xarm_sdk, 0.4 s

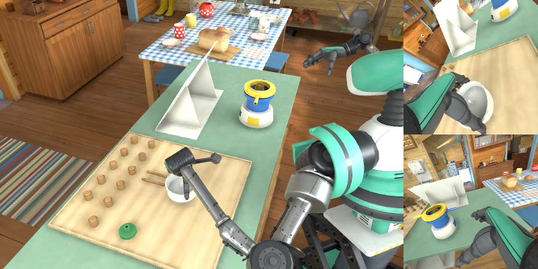R 636 -200 202, -27 71 -65, 92 39 4, 96, tips 15 -12 123, 21 106 124, 4 106 125, -13 107 122, -28 104 102. L 307 524 79, -1 -1 -100, -98 18 1, 96, tips 15 14 122, 21 -102 125, 4 -102 125, -13 -100 122, -27 -93 108. Base. Camera -385 715 858, 73 -27 -63, -35 -94 0
right.set_servo_cartesian([636.3, -200.1, 202.2, 176.8, -49.3, 115.4])
right.set_gripper_position(850)
right.move_thumb(15.0, -12.0, 123.1)
right.move_index(21.1, 105.7, 124.2)
right.move_middle(4.0, 106.2, 125.3)
right.move_ring(-12.5, 106.7, 121.6)
right.move_little(-28.1, 104.4, 102.2)
left.set_servo_cartesian([307.0, 524.5, 79.5, 179.5, -0.5, -100.2])
left.set_gripper_position(850)
left.move_thumb(15.3, 13.9, 122.4)
left.move_index(20.9, -102.2, 125.2)
left.move_middle(3.7, -101.6, 125.1)
left.move_ring(-12.7, -99.6, 121.7)
left.move_little(-26.7, -93.3, 107.6)
base.move(0.0, 0.0, 0.0)

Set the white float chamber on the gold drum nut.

right.set_servo_cartesian([636.3, -200.1, 201.4, 176.9, -49.4, 115.4])
right.move_thumb(14.9, -11.9, 123.1)
left.set_servo_cartesian([314.5, 514.8, 87.0, 179.4, -0.5, -100.2])
left.set_gripper_position(762)
left.move_thumb(13.5, -11.3, 127.5)
left.move_index(20.2, -88.5, 128.0)
left.move_middle(4.1, -94.4, 125.3)
left.move_ring(-12.3, -95.5, 122.4)
left.move_little(-27.5, -96.5, 106.5)
base.move(0.0, 0.2, 0.0)
